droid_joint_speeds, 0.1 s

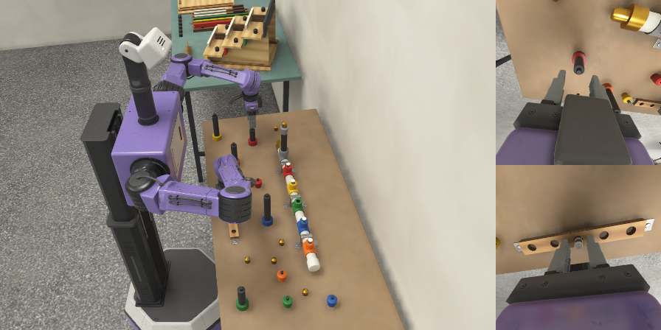R joints 99 23 62 128 60 78 74, 294 -35 841, 0 0 -100, 15 -99 0, 34. L joints 153 100 25 128 -59 -116 80, 373 376 926, 0 0 -100, 15 -99 0, 48. Torso joints 744. Base. Camera 435 -1176 2146, -4 72 -69, 100 2 -4

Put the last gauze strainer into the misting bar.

[0.00, 0.00, 0.00, -0.01, 0.00, 0.00, -0.01, 0.64, 0.00, -0.01, 0.00, 0.00, 0.00, 0.00, 0.00, 0.49, 0.000, 0.000, 0.000, 0.00]
